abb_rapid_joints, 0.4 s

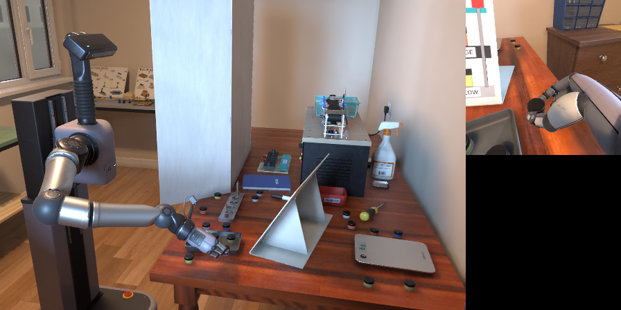R joints 63 71 102 103 31 35 -59, 600 -249 48, 50 55 -67, 74 -67 0, 12, tips 13 21 104, 13 56 105, 5 37 56, -9 34 50. Torso joints 644. Base. Camera 814 -1237 676, -18 93 -32, 98 19 1
MoveAbsJ [63.4,71.0,101.8,103.0,30.8,34.8,-59.3], vmax, fine, tool0;
g_MoveTo 12.5;
Set_thumb [12.8,21.4,104.3];
Set_index [12.5,56.3,105.0];
Set_middle [5.5,36.6,56.1];
Set_ring [-8.6,33.7,50.4];
Set_torso [644.3];
Set_base [0.0,0.0,0.0];

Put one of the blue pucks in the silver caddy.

MoveAbsJ [70.1,64.8,101.0,110.5,36.8,41.7,-65.1], vmax, fine, tool0;
g_MoveTo 0.0;
Set_thumb [13.8,35.1,101.0];
Set_index [14.4,43.4,101.0];
Set_middle [5.5,37.6,52.5];
Set_ring [-8.6,35.5,47.2];
Set_base [-0.1,-0.1,0.0];
